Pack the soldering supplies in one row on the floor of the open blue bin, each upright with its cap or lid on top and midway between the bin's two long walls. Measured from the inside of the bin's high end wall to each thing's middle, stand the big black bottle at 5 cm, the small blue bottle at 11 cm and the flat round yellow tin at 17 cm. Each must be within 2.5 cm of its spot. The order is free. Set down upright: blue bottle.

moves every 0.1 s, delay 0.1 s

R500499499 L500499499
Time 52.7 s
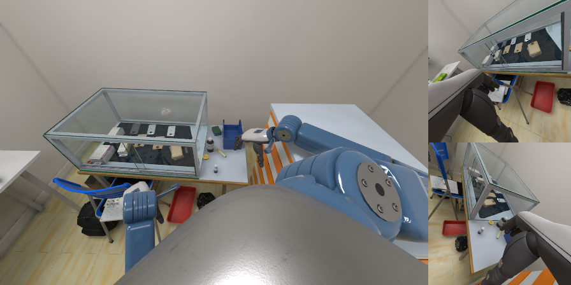C545 R544658380500600500430500572136t521485675i530648677m506649678r482650673l460647646e651597289 L430670319500600500570501428136t521515675i530352677m506351678r482350673l460353646e454671203

Ri499500500m500497500
Ri497500500m500473498r500485502l500497502
Ri494500500m501438479r501441491l502469509
Ri493500499m502423446r502416458l509424494
Rm503444439r503429424l511413454
Rm502476456r501467433l506445432
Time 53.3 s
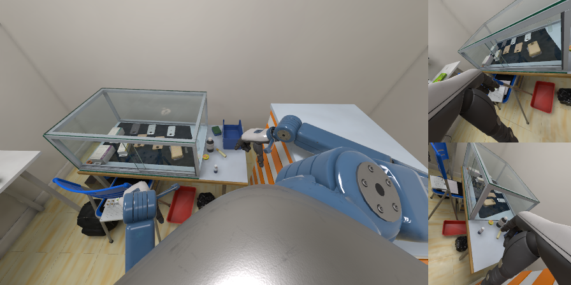C545 R544658380500600500430500572104t521484675i523646677m507573640r484573647l466589650e651597289 L430670319500600500570500428136t521515675i530352677m506351678r482350673l460353646e454671203

Rm501495483r501494465l502484452
Rm500498491l499503479
Rm500500494r501500498l501502495
R500496499m500500495l501501496 L500497499
R500492498l501500498e500494500 L500493499e500494501
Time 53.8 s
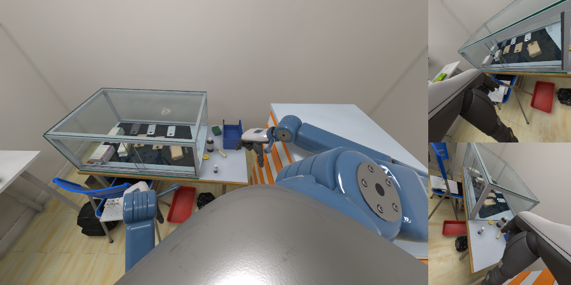C545 R544658380500600500430500572097t521484675i522643678m509562607r486557595l469556587e651597289 L430670319500600500570500428136t521515675i530352677m506351678r482350673l460353646e454671203

R500491498l500500498e500491500 L500491499e500491500
R500493499e500493501 L500493498e500493500
hold
L500499499
Rl501500500
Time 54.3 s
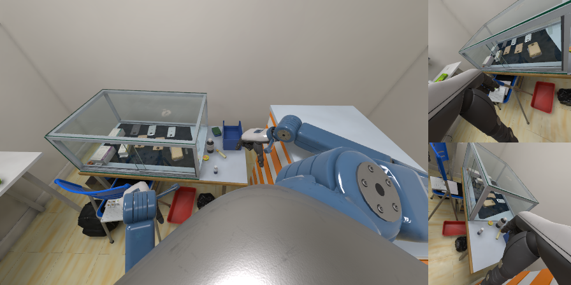C545 R544658380500600500430500572097t521484675i522643678m509562606r486557594l469556585e651597289 L430670319500600500570500428136t521515675i530352677m506351678r482350673l460353646e454671203

hold
R499499499t500501500i499501500
R493499511500502501500t500504501i499497500
R486499526500505502500t500507501i500494500
R479499540499506503500t500510501i500491500
R475500547499507504500t500511501i500491500e485504552
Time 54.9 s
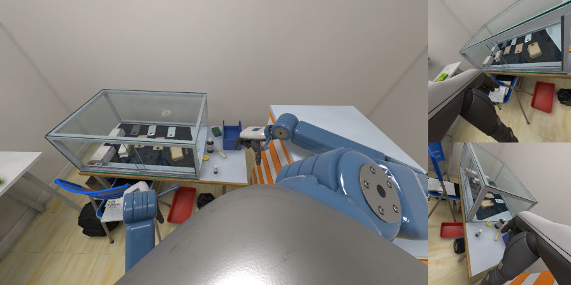C545 R541658386499600499433500574091t522488676i521639678m509562606r486557594l470556585e649598295 L430669319500600500570501428136t521515675i530352677m506351678r482350673l460353646e453671204

R474499549499508504500t500511500i500490500e483501553
R474498549500509504500t500510500i500490500e482499550
R474498549501509505500t500511500i500489500e480497548
R474498549501508505500t500510500i500489500e480493546
R474499548501508505500t500511500i500489500e478491545
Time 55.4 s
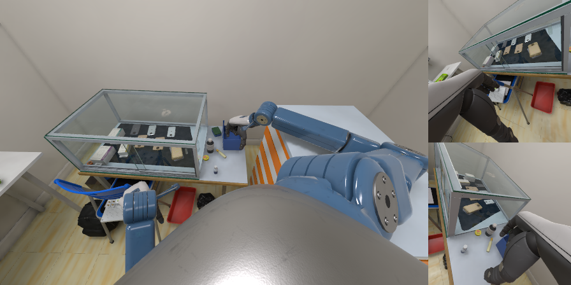C545 R527659411492600496444498583066t522505677i521623678m509562606r486557594l470556585e640597323 L430669318499600500570501428136t521515675i530352677m506351678r482350673l460353646e454671203

R474499547502508505500t500510500i500489500e477488543
R478499540502508504500t500510500i500489500
R482498531502506503500t500510500i500489500
R484498526502505503500t500510500i500495500e486483526
R486499525502505503500t500510500i500495500e486482524
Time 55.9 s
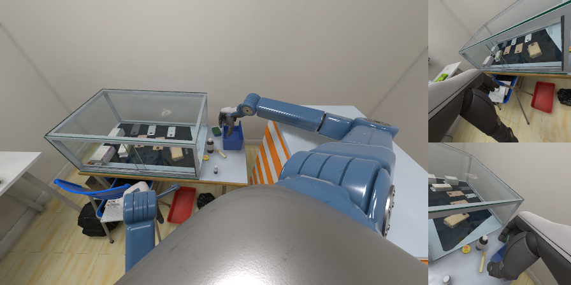C545 R514659435485599497456496590039t522523677i522605678m509562605r486557594l470556585e627587348 L430670318499600500570501428136t521515675i530352677m506351678r482350673l460353646e454671202

R487499523502505503500t500502499i500495499r500501499l500500499e485493519
R488499521501504503500t500511498i501483497m500500497r500501497l500500497
R488499520501504503500t500501500i500499500m500501500r500501500l501500500e484524507
R488499520501504503500t500503500i500499500l500500501e481538502 L500499499
R487500522501504502500t500498501i499508501m500500502r500500501e476542503
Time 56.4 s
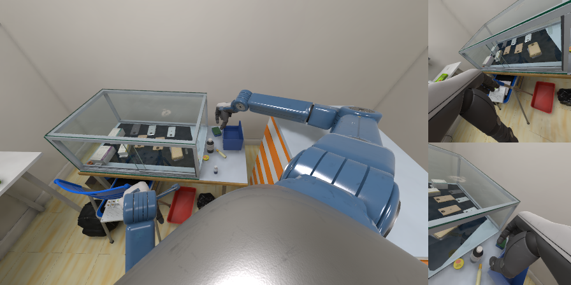C545 R508659447481598499463494593022t522534676i522594677m509562604r486557592l470556583e621587354 L430670318499600500570501428136t521515675i530352677m506351678r482350673l460353646e454671202

R484499527501505502500
R485499522501504502500
R492498510l501500500
R498498501502501501500
R501498498
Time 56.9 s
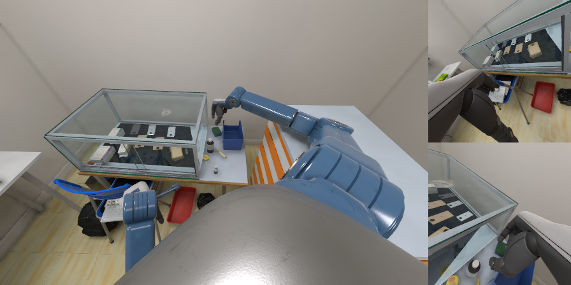C545 R502660458478598500469493595028t522532677i522601678m509562606r486557594l469556585e610601357 L430670318500600500570500428136t521515675i530352677m506351678r482350673l460353646e454671202

hold
R499499498e499497502
Re501487506
Re503478509
Re503477509
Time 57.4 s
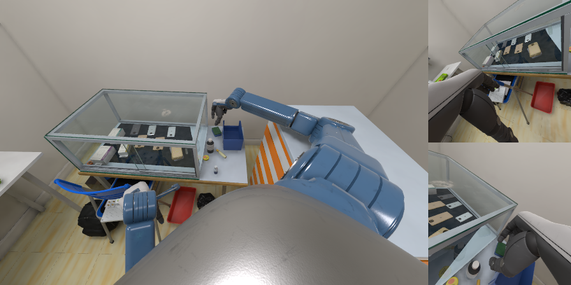C545 R501660459478597502469491595028t522532677i522601678m509562606r486557594l470556585e611599358 L430670318500600500570500428136t521515675i530352677m506351678r482350673l460353646e454671202

Re502478508
Re501480508
Re500483507
Re499484507
Re499484506
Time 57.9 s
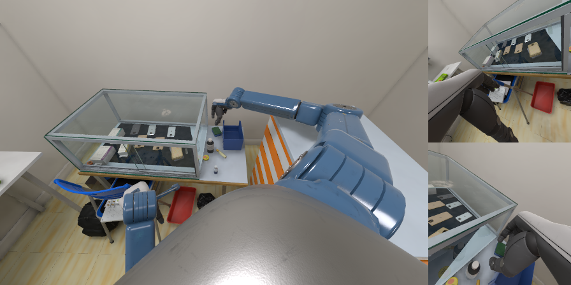C545 R501660459478597502469491595028t522532677i522601678m509562606r486557594l470556585e613587362 L430670318500600500570500428136t521515675i530352677m506351678r482350673l460353646e454671202

R499498498e498486506
Re498488505
Re497491505
Re497493504
Re497493504
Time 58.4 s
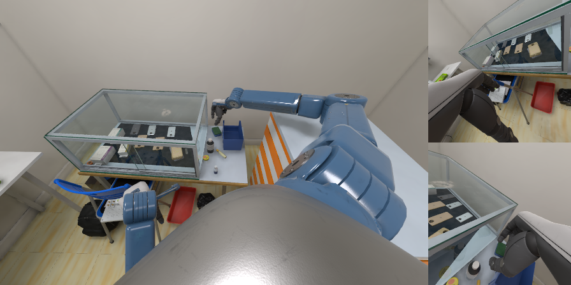C545 R501660459477597502469491595028t522532677i522601678m509562606r486557594l470556585e613578364 L430670318500600500570501428136t521515675i530352677m506351678r482350673l460353646e454671202

Re497493504
Re497494504
Re497493504
hold
Re497496503
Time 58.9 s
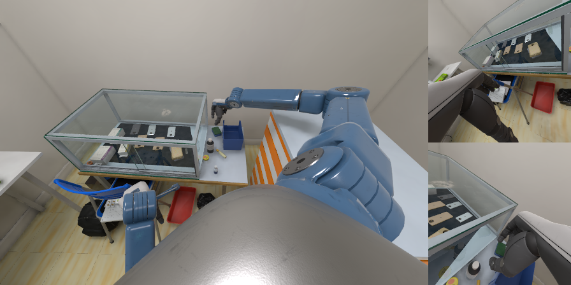C545 R502660459477597502470491595028t522532677i522601678m509562606r486557594l470556585e612573366 L430669318500600500570500428136t521515675i530352677m506351678r482350673l460353646e454671202

Re496494504
hold
R500498499e497495503
Re497496503
hold
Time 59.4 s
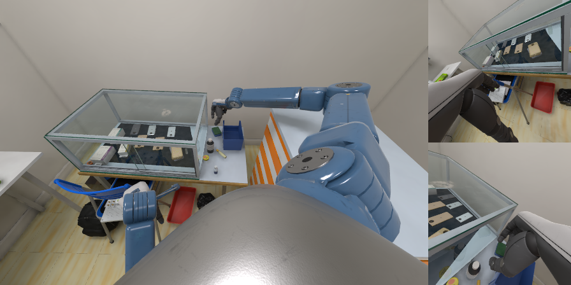C545 R502660458477597501470492595028t522532677i522601678m509562606r486557594l470556585e612570367 L430670318500600500570500428136t521515675i530352677m506351678r482350673l460353646e454671202

Re497496503
R499498498
Re497494503
hold
hold
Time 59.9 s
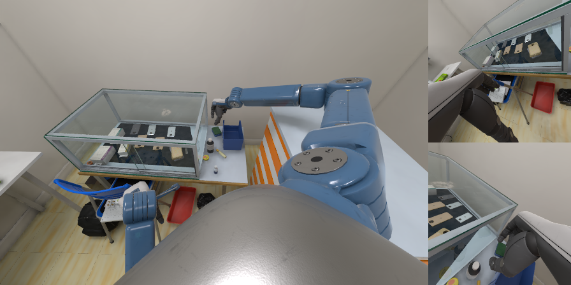C545 R501660458477597502470491595028t522532677i522601678m509562606r486557594l470556585e611566368 L430669318500600500570501428136t521515675i530352677m506351678r482350673l460353646e454671202

Re497496503
hold
Re496494504
hold
hold
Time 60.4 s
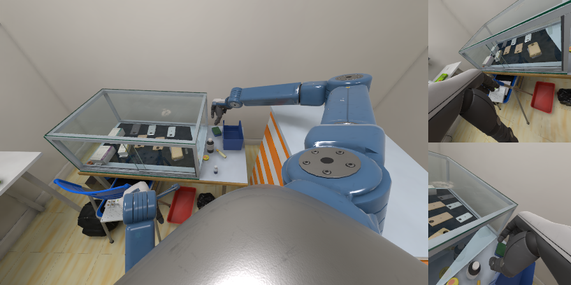C545 R502660458477597501470491595028t522532677i522601678m509562606r486557594l470556585e611564369 L430669318500600500570500428136t521515675i530352677m506351678r482350673l460353646e454671202

Re497495503
R500498499
hold
R500499498500499499500e496495504
Re495494504
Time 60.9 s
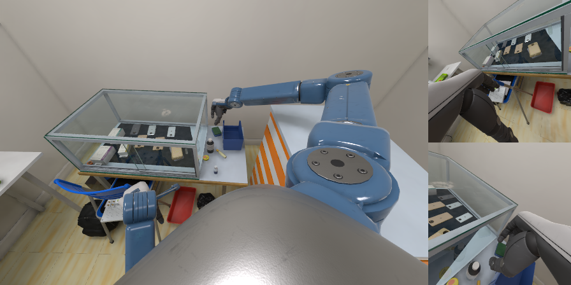C545 R501660459477597502470491595028t522532677i522601678m509562606r486557594l470556585e610562369 L430670318500600500570500428136t521515675i530352677m506351678r482350673l460353646e454671202

hold
Re496496504
hold
Re496494504
hold
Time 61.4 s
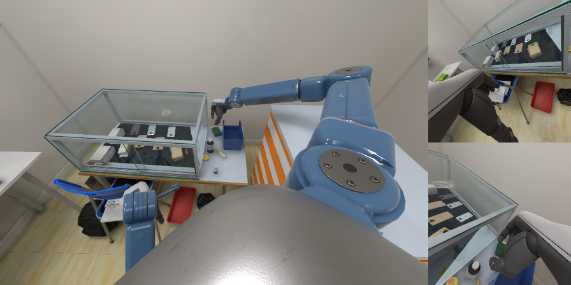C545 R501660459477597501469491595028t522532677i522601678m509562606r486557594l470556585e609559370 L430670318500600500570500428136t521515675i530352677m506351678r482350673l460353646e454671202

R500497499
hold
hold
hold
R496511496
R492525494
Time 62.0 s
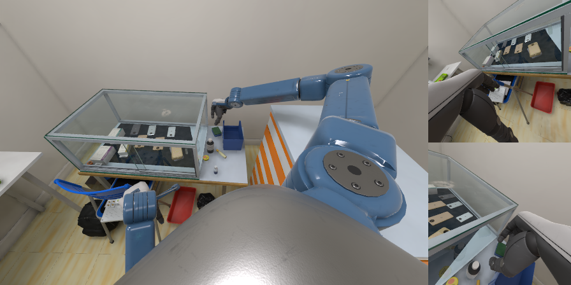C545 R501660458478597501469492595028t522532677i522601678m509562606r486557594l470556585e608559371 L430670318500600500570500428136t521515675i530352677m506351678r482350673l460353646e454671202

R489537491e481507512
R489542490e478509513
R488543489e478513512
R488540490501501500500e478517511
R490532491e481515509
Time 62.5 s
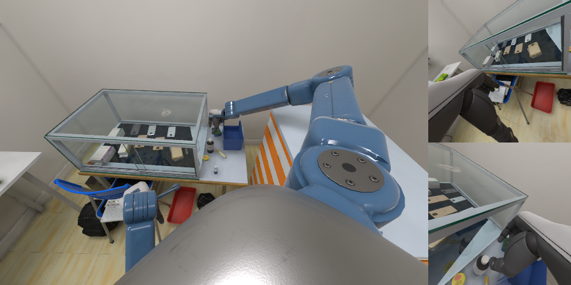C545 R497679454478598501469492595028t522532677i522601678m509562606r486557594l470556585e600562375 L431670318500600500570501428136t521515675i530352677m506351678r482350673l460353646e454671202

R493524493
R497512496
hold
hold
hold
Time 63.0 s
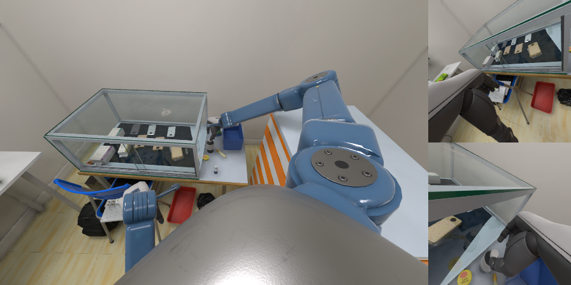C545 R494690452478598501469492595028t522532677i522601678m509562606r486557594l470556585e595567378 L431669318500600500570501428136t521515675i530352677m506351678r482350673l460353646e454671202

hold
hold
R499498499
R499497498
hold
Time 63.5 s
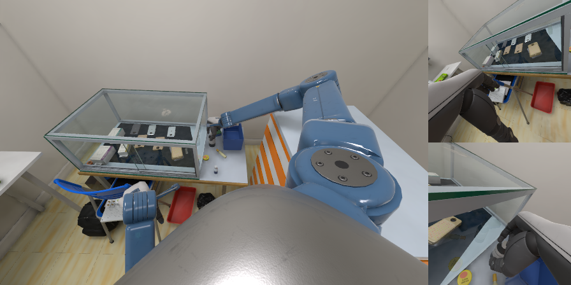C545 R493690452478598501469492595028t522532677i522601678m509562606r486557594l470556585e595567378 L431669318500600500570500428136t521515675i530352677m506351678r482350673l460353646e454671202

hold
hold
R503498510500503500500t500502500
R505499521500506500500t500504500i500497500
R507500529500508500500
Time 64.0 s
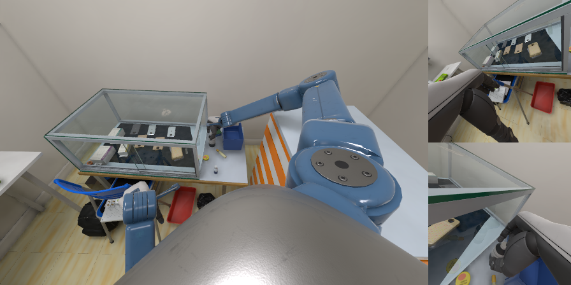C545 R494690455478598502472492596027t522533677i522601678m509562606r486557594l470556585e594567378 L431669318500600500570501428136t521515675i530352677m506351678r482350673l460353646e454671203

R507502532500509500500i500497500
R507508529501509500500t500505499i500496499m500500499r500500499l500500499
R505515522501507500500t499500500i499500500m500501500r500499500l500499500
R503520512501504500500t500501500i500499500l501500500
R501519504t500506499i500494499m500500498r500500498l500500498e484512504
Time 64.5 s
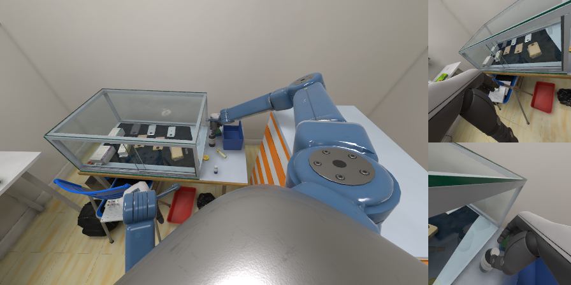C545 R497696470478597504486493599022t522537676i522599678m509562605r486557594l470555584e585572381 L431669318500600500570501428136t521515675i530352677m506351678r482350673l460353646e454671202

R500515499t500498500i500499500m500500501r500501500l500501500
R500510499t500502500i500498500m500499500r500501500
R500505498t499495501i499503501m500500502r500500502l500500501
hold
Rt500497500
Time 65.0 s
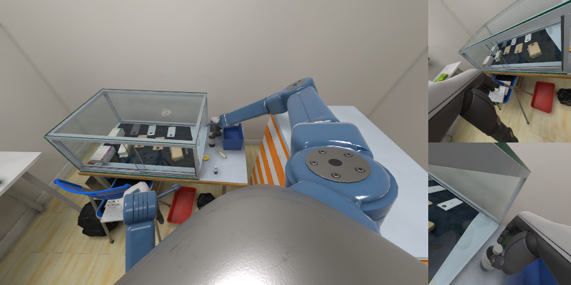C545 R497702470478597505486492599020t521537676i522597678m509561605r486557594l469556584e582575382 L431670318500600500570500428136t521515675i530352677m506351678r482350673l460353646e454671202

hold
Rt500503500i500498500
Rt500505500i500495500
hold
Rt500504500i500495500
Rt500504500i500495500
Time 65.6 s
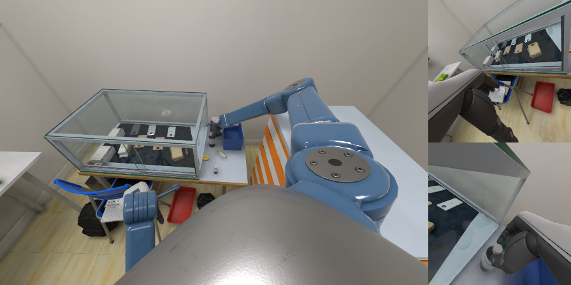C545 R497702470478597505486492599016t521540676i522594678m509561605r486557594l469556584e582575382 L431670318500600500570500428136t521515675i530352677m506351678r482350673l460353646e454671202

Ri500495500
Rt500504500i500495500
Rt500504500i500494500
Rt500500499i500498500l501500500
Rt500508498i501490497m500500498r500500498l501500499
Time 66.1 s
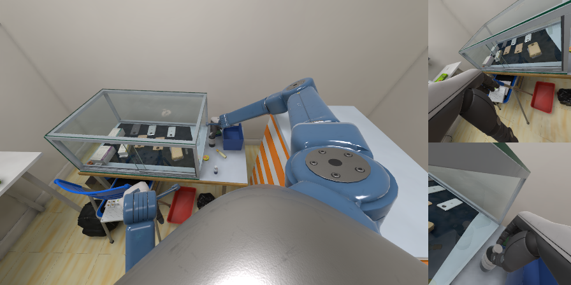C545 R497702470478597505486492599010t521544677i522589679m509562605r486557594l469556584e582575382 L431670318500600500570500428136t521515675i530352677m506351678r482350673l460353646e454671202

Rt502516495i503483494m500499495r500500496l501501496
Rt502523493i504479492r500500496
Rm500500495r500500496l501501496
R500492499t502523493i503480493m500500495r500500496l501501497
R500485499500501500500r500500496l501501497
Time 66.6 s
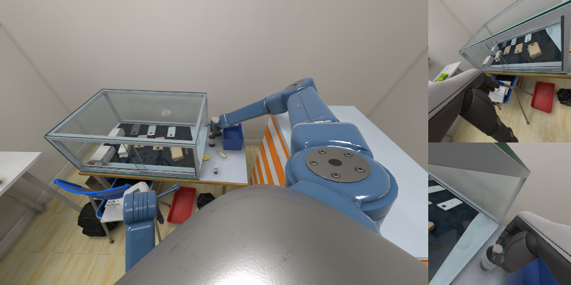C545 R497702470478597505486492599008t521544676i523587678m509561600r486557589l470557580e582575382 L431670318500600500570500428136t521515675i530352677m506351678r482350673l460353646e454671202

R501474499500505500500m500500496r500501496l500501497
R501466497500510500500m500500496r500501496l500500497
R503458498500514500500m500500496r499501496l500501497e507485500
R505454498500516500500t503522493m500500496r499501496l500501497e508483499
R509452498500517499500
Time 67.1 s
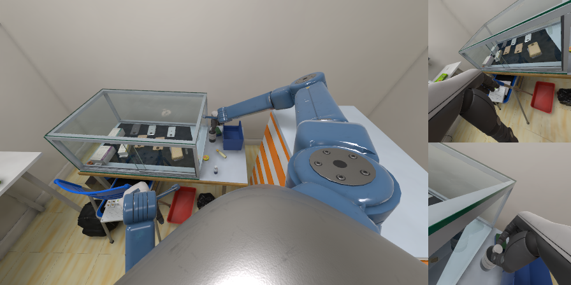C545 R498687470479597509502491600008t521544676i523587678m509561593r486558583l470558575e587570381 L431670318500600500570500428136t521515675i530352677m506351678r482350673l460353646e454671202

R513454498499518499500m500501497r500502498l500501498
R520457499499518500500
R527463499499518500500m500502498r500502499
R535472499499518499500
R540482499499517499500
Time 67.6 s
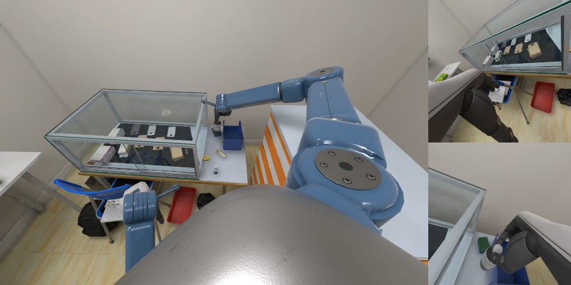C545 R509666470482597516535491593009t521545676i523587678m509563589r486560580l469560573e595563378 L431670318500600500570500428136t521515675i530352677m506351678r482350673l460353646e454671202

R542496498499517499500
R543508497500518499500e504500498
R538519496500518499500t504522493r499501499
R533525495500518499500
R524526494499515499500
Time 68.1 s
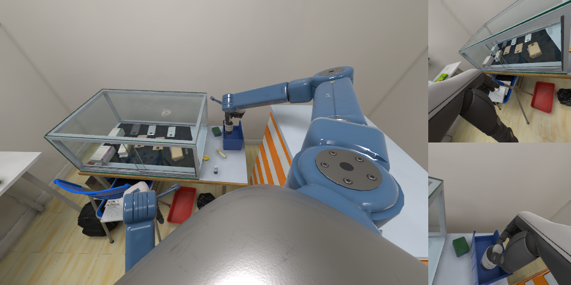C545 R531671469489597520565492576009t522545676i523587678m509564589r485561580l469560572e600563375 L430670318500600500570500428136t521515675i530352677m506351678r482350673l460353646e454671202

R515522495500512499500
R507512497500507499500
hold
hold
hold
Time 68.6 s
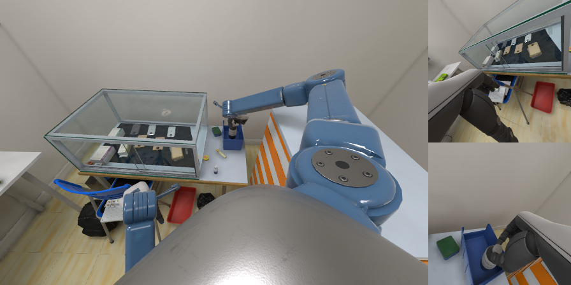C545 R536678468492597521573491568009t522545676i523587678m509564589r485561580l469560572e598565376 L431670318500600500570500428136t521515675i530352677m506351678r482350673l460353646e454671202

R502509500
R504521501
R504530500e486509506
R503530500e485510506
R501528499e484511506
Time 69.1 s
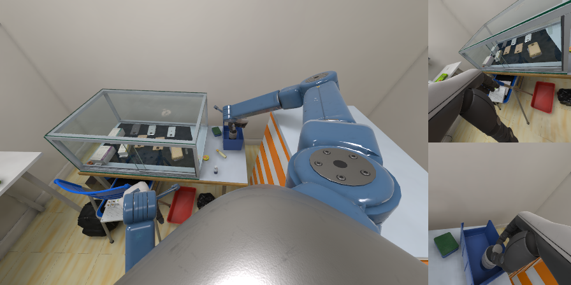C545 R537688469492598520573492568009t522545676i523587678m509564589r485561580l469560572e594567378 L430670318500600500570500428136t521515675i530352677m506351678r482350673l460353646e454671202

R501524499
R500519499
R501516498
R501510498
R500506498
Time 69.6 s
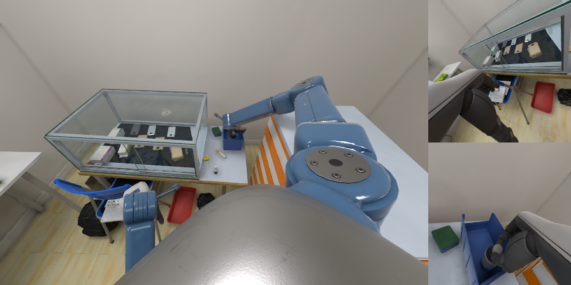C545 R537700469492598521573491568009t522545676i523587678m509564589r485561580l469560572e588573380 L431670318500600500570501428136t521515675i530352677m506351678r482350673l460353646e454671202

R500501499
R500500498
hold
hold
Rt501511497i501490497
Rt499500500i500499500
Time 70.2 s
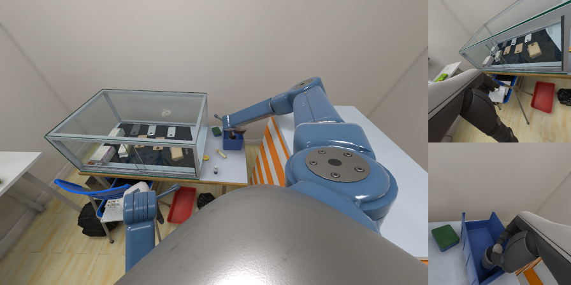C545 R537701469492597521573491568009t522545676i522587678m509564589r485561580l469560572e587574380 L431670318500600500570500428136t521515675i530352677m506351678r482350673l460353646e454671202

Rt500499500i500501500
Rt500499500
Rt500499500
Rt500499500i500500499
R500498499t500495500i500505500m500500501r500500501l500500501
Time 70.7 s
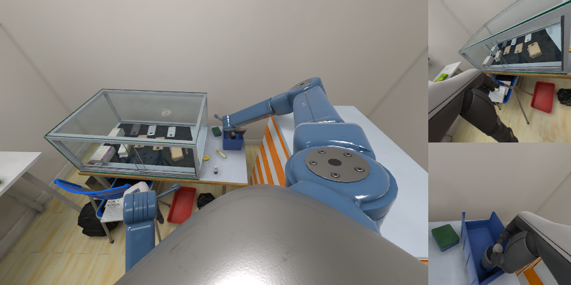C545 R537702469492597521573491568013t522543676i522590678m509564589r485561580l469560572e587574380 L431670318500600500570500428136t521515675i530352677m506351678r482350673l460353646e454671202

Rt500490500i500510500m500500503r501497504l500500504
Rt499488500i499513500m500498510r500497509l501497507
Rt499488500i499512500m499499508r500499506l501496508
Rt499490500i499510500m499500509r500499504l501497506
Rm500500508r500500503l500500502
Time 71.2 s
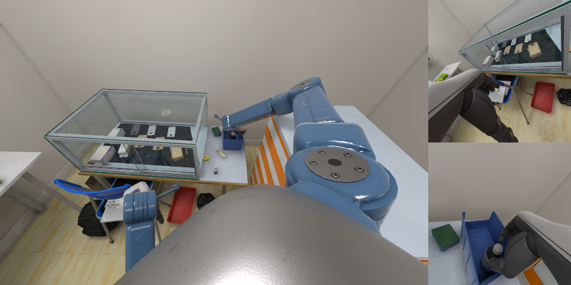C545 R537702469492597521573491568033t521529676i521604678m509562598r486558587l469556580e587574380 L431670318500600500570500428136t521515675i530352677m506351678r482350673l460353646e454671202

Rl501500503
Rr500500503
Rr500500503
R500497499r500500503l501500501
hold
R500496499
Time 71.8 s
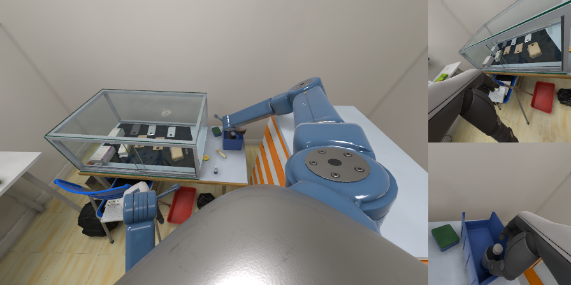C545 R537702469492597521573491568040t521524676i521609678m509562605r486558592l470556584e587574380 L431670318500600500570500428136t521515675i530352677m506351678r482350673l460353646e454671202

R500491499
R500481499
R494472495501496501500
R482468487501489503500
R471475479501484503500e516488494
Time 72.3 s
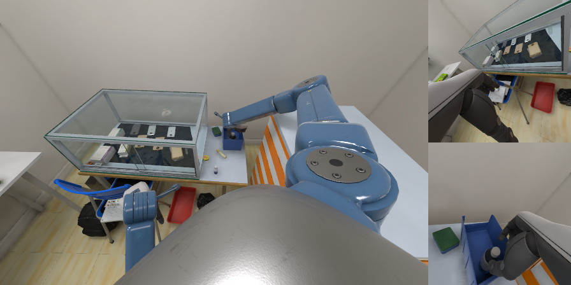C545 R536695469491597521571491570040t521524676i521609678m509562605r486558593l470556584e591571379 L431670318500600500570500428136t521515675i530352677m506351678r482350673l460353646e454671202

R463486473501482504500e510493496
R459499469501482504500e504499498
R461509468500482504500e499504500
R461517468500482505500e495505502
R463521470500482505500e492509503
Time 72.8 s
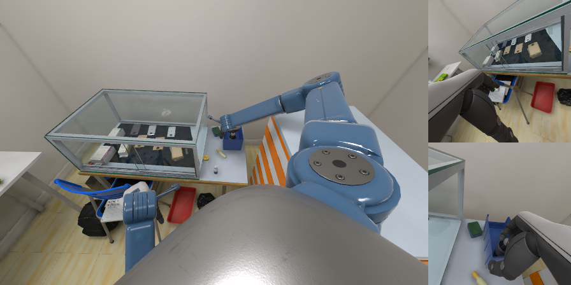C545 R515691454479596517544494589040t521524676i521609678m509562605r486558593l470556584e596568377 L431670318500600500570500428136t521515675i530352677m506351678r482350673l460353646e454671202

R464524471500481505500
R465527472499481505500
R466529473499482505500
R468530476499483504500
R472530479499484504500e482516505
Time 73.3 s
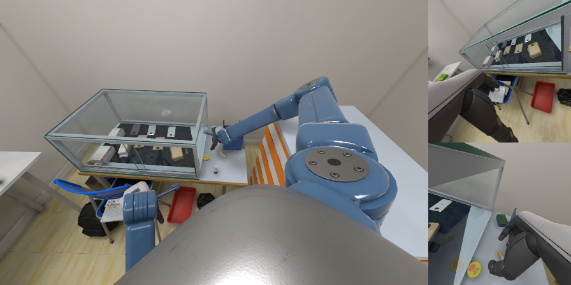C545 R498703441468594508516497599040t521524676i521609678m509562605r486558593l470556584e592574378 L431670318500600500570500428136t521515675i530352677m506351678r482350673l460353646e454671202

R479526485499487503500
R488517491500492502500
R495507495
R499500497500499501500
hold
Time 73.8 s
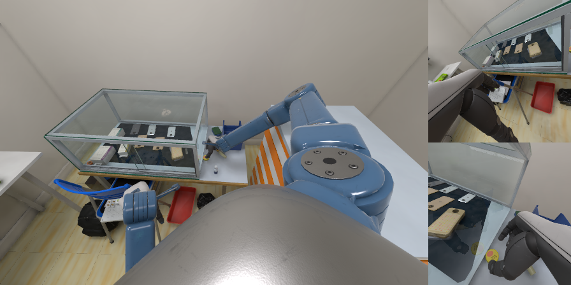C545 R489715434464593501497498600040t521524676i521609678m509562605r486558593l470556584e586580379 L431670318500600500570500428136t521515675i530352677m506351678r482350673l460353646e454671202

hold
R497512500
R494525501
R494531500e479521502
R496527500e481519501
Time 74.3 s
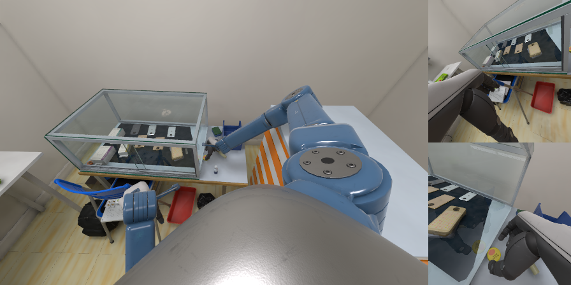C545 R487720434464593500497499600040t521524676i521609678m509562605r486558593l470556584e583583380 L431669318500600500570501428136t521515675i530352677m506351678r482350673l460353646e454671202

R498520499e486516500
R500513498e491513499
R500505499e494507500
hold
R500501499
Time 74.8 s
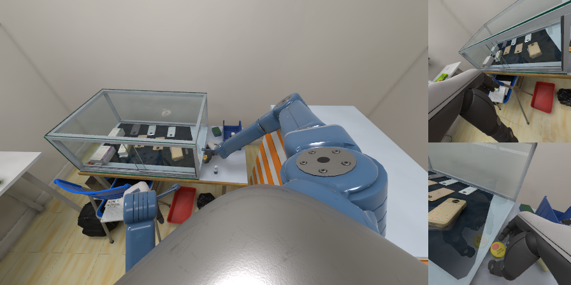C545 R486730434464593500497499600040t522524676i521609678m509562605r486558593l470556584e578590380 L431670318500600500570501428136t521515675i530352677m506351678r482350673l460353646e454671202

hold
Rt499502500i500499500
R501501500t499506500i500495500
Rt499509500i500492500
R501501500t499513500i500490500
Rt499512500i500489500
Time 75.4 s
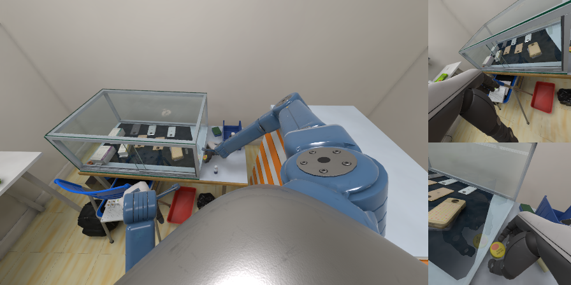C545 R487730435464593499497499600033t523528676i521603678m509562605r486558593l470556584e578589380 L431669318500600500570500428136t521515675i530352677m506351678r482350673l460353646e454671203

Rt498511500i500491500
Rt498499500i500499500
Rt499502499i501498499
Rt499506498i501494498m500500496r500500496l500500496
Rl501500496
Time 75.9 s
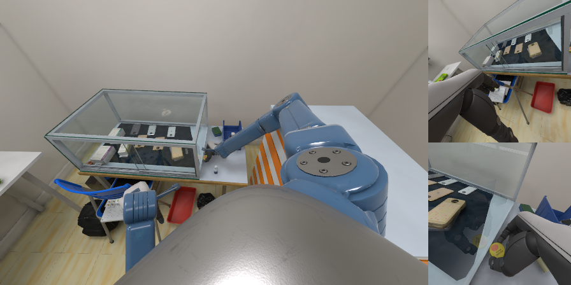C545 R487730435464593500497499600026t523532677i522597678m509562605r486558593l470556584e578589380 L431670318500600500570500428136t521515675i530352677m506351678r482350673l460353646e454671203

Rt498508499m500500495r500500496
Rm500500495r500500496l501501496
R501500500r500500496
R503495499m500500496r500501496l500501497
R505487499m500500496r500501496l500501497
